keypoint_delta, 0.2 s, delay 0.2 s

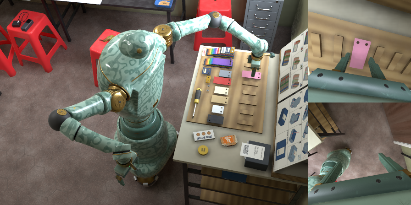R -254 1473 652, 0 100 0, -52 0 -86, 110. L 439 1643 1347, -1 100 0, -25 0 -97, 56. Base. Camera 1701, -8 82 57, 100 9 0

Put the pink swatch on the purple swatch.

R500500500 L501512499503499500503499500 B500500500
